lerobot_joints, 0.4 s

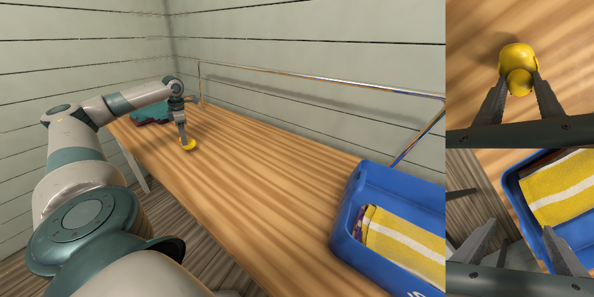R joints 120 63 -96 98 -73 109 -107, 539 -444 243, 0 0 -100, 60 80 0, 80. L joints 87 89 -78 104 92 -99 -12, 442 615 75, 0 0 -100, -45 -89 0, 42. Torso joints 563. Base. Head 42 38. Camera 118 59 501, 59 53 -62, 67 -74 0
{"right_j1.pos": 120.3, "right_j2.pos": 63.3, "right_j3.pos": -96.2, "right_j4.pos": 97.9, "right_j5.pos": -73.4, "right_j6.pos": 108.5, "right_j7.pos": -106.9, "right_grip.pos": 62, "left_j1.pos": 87.3, "left_j2.pos": 89.1, "left_j3.pos": -78.4, "left_j4.pos": 103.7, "left_j5.pos": 92.0, "left_j6.pos": -98.5, "left_j7.pos": -11.8, "left_grip.pos": 33, "t1.pos": 562.7, "forward.pos": 0.0, "left.pos": 0.0, "turn_left.pos": 0.0, "pan.pos": 41.9, "tilt.pos": 37.9}

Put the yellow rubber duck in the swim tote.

{"right_j1.pos": 120.4, "right_j2.pos": 63.3, "right_j3.pos": -96.4, "right_j4.pos": 98.0, "right_j5.pos": -73.4, "right_j6.pos": 108.4, "right_j7.pos": -106.9, "right_grip.pos": 62, "left_j1.pos": 89.0, "left_j2.pos": 84.0, "left_j3.pos": -79.8, "left_j4.pos": 107.0, "left_j5.pos": 92.6, "left_j6.pos": -98.6, "left_j7.pos": -3.4, "left_grip.pos": 29, "t1.pos": 562.8, "forward.pos": 0.0, "left.pos": 0.1, "turn_left.pos": 0.0, "pan.pos": 41.9, "tilt.pos": 37.9}
